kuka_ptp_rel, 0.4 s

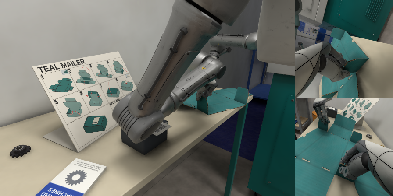R joints 51 32 -25 47 85 -100 -72, 661 -307 67, -31 0 -95, 1 100 0, 0, tips 18 44 132, 25 59 134, 6 60 134, -12 59 131. L joints 23 23 -63 123 17 -66 -21, 463 -56 67, 47 -1 -88, 2 100 0, 2, tips 17 -39 134, 25 -58 135, 6 -57 136, -11 -55 132. Torso joints 799. Base. Camera -145 513 372, 84 -41 -36, -44 -90 -1

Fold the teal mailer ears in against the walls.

R: SET_index({index_x 0.1, index_y -0.9, index_z 0.1})
L: GRIP(0.2)
L: SET_thumb({thumb_x 1.7, thumb_y -18.6, thumb_z -6.6})
L: SET_index({index_x -1.9, index_y 5.3, index_z -3.6})
L: SET_middle({middle_x 0.1, middle_y 4.8, middle_z -2.8})
L: SET_ring({ring_x 0.0, ring_y 2.9, ring_z 0.0})
